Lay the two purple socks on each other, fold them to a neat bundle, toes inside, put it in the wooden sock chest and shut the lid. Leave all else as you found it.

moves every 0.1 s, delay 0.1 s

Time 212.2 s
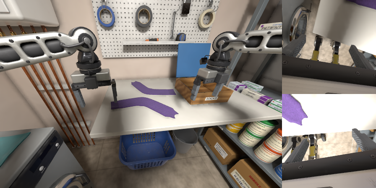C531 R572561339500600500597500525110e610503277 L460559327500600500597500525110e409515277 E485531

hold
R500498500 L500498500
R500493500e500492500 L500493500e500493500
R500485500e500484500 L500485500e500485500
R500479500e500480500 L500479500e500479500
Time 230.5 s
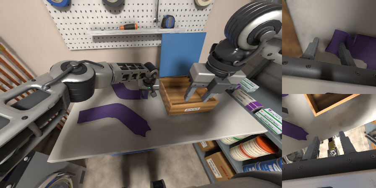C546 R548566304499599510600502491050e615533282 L512614358502597526400501502049e459539298 E492546

L487505499499500505487
L489505500
L491505500500500500490
L490505500500500500490
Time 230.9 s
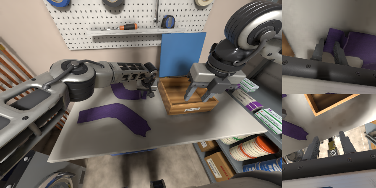C546 R548566304499599510600502491050e615533282 L507614358495596526400494502015e460539298 E492546

L491505499499500500493
L492505499499499500493
L494506500499499500495
L495506500
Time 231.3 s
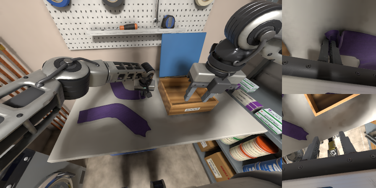C546 R548566304499599510600502491050e616533282 L504614358495596526400495501006e456538298 E492546

L496506499
hold
hold
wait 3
L497497500
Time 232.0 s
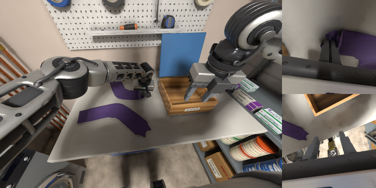C546 R548566304499599510600502491050e615533282 L504614358495597526400495501003e455537299 E492546

L496487499
L496473500
L495463501
L492452504499500499500
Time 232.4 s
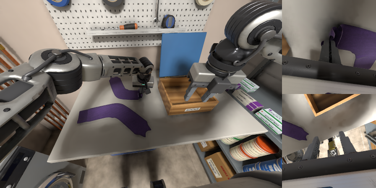C546 R548566304499599510600502491050e616533282 L502606358495597525400495501003e453533299 E492546

L488445506497500498500
L485442508497501498500
L484442509497501498500
L484442509498500498500
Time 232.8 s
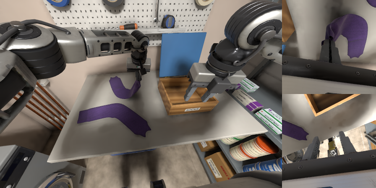C546 R548566304499599510600502491050e616533282 L497582361498597522400497502003e447522298 E492546

L484442508500500497500
L484442508502500495500
L484442507505501494500
L484442507507501493500
